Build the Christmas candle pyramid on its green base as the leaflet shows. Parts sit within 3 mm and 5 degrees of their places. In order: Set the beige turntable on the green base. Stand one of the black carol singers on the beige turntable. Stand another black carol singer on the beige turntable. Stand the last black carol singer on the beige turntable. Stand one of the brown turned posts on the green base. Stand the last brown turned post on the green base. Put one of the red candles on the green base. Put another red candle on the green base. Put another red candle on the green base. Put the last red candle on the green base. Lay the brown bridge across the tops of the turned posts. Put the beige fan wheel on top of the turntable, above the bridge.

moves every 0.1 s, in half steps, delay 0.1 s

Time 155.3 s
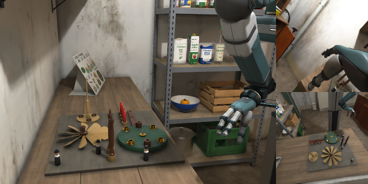C517 R573584421465588468429453448096t515488623i524605624m506606625e561488416

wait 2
Ri501500500
Ri502500500m501500500
Rm502500500
Rm502500500
hold
Ri501500500
hold
Rt500501500i501499500m500499500
R492498506500504500500t500511501i500485501m500488500
R476494516500512500500t500512501i500485501
R455488530498522499500t500515501i500487500m500488500
R438482546497530497500t500513500i500489500m500488500
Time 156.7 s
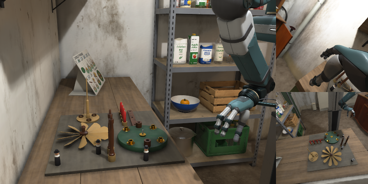C517 R570584423464588469426453452080t515498624i524592625m506596625e559487418

R424480557497536497500t500513500i500488500m500488500
R418478563496538499500t500512500i500488500m500488500
R415476566494540500500t500512500i500488500m500488500
R416476571492540500500t500510500i500495500m500488500
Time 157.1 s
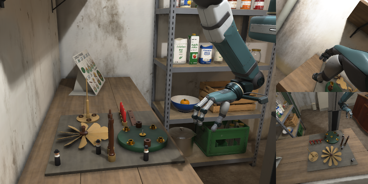C517 R555579434458588476416453473052t515513624i524578625m506582625e549479434

R415476573490538499500t500507500i500495500m500495500
R417476575490536499500t500502500m500495500
R418476578487536500500t500499500i500499500m500499500
R418476578487534502500t500506499i500496499m500495499
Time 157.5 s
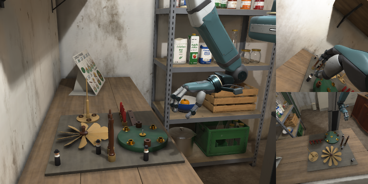C517 R537574449454587481412453500037t515521624i524572625m506573625e542468453

R417476580485532502500t500501500i500499500m500499500
R421478581485532502500t500507499i500496500m500496499
R423478581485530502500t500499500i500501500m500501500
R423478581482528503500i500501500
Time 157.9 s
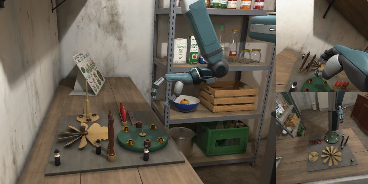C517 R520570465449584483415453525030t515525624i524569625m506570625e541458469

R423476583482528503500
R425478584482528503500
R425478584480526504500
R426478584480526504500
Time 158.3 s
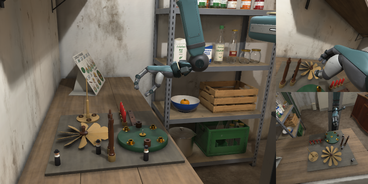C517 R504565481444581482423457547033t515523624i524571625m506571625e544450481

R426478586480524504500
R428478587480524504500
R427478589478524504500
R429480589478524504500
